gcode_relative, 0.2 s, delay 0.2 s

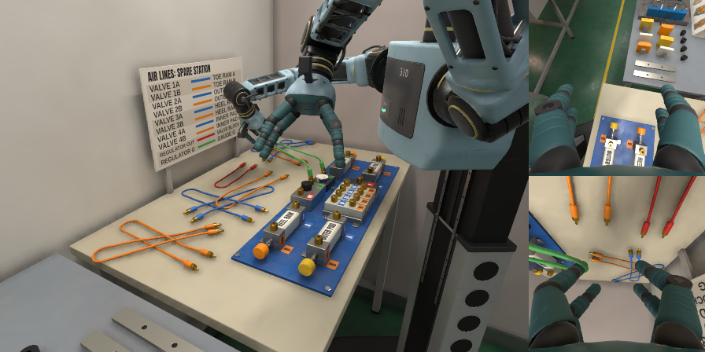R 413 -436 145, -34 -50 -80, 86 -50 -6, 62, tips 19 -46 131, 19 32 131, -19 32 131, -19 -32 131. L 343 204 315, 23 60 -77, 94 -35 0, 112, tips 19 66 131, 19 -66 131, -19 -66 131, -19 66 131. Base. Camera 398 711 495, 1 -92 -40, -100 0 -2

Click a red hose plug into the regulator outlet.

T1 G91 G1 X-2.3 Y2.0 Z-0.4 A0.0 B0.0 C0.0 S39.3
T1 M100 (thumb) 0.1 3.9 -1.8
T2 G91 G1 X-0.4 Y0.2 Z0.1
M100 (base) -0.2 0.3 0.0
